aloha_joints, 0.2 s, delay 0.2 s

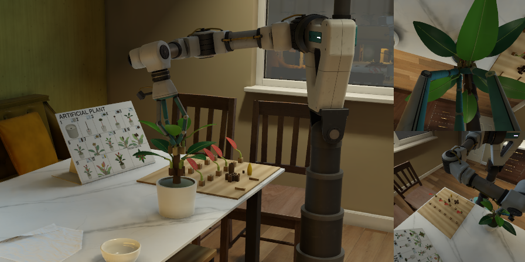R joints 82 36 -88 87 -83 88 8, 492 -72 255, -20 13 -97, -74 -67 6, 4, tips 0 -8 199, 8 4 198, -7 3 199. Torso joints 460. Base. Camera 656 1736 698, -13 -97 -22, -99 13 1
[1.426, 0.630, -1.544, 1.512, -1.446, 1.532, 0.145, 0.02, 0.000, -0.008, 0.199, 0.008, 0.004, 0.198, -0.007, 0.003, 0.199, 0.460, 0.000, 0.000, 0.000]

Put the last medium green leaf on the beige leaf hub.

[1.421, 0.627, -1.546, 1.509, -1.450, 1.526, 0.144, 0.00, 0.000, -0.003, 0.198, 0.000, -0.001, 0.195, 0.000, -0.001, 0.196, 0.460, 0.000, 0.000, 0.000]
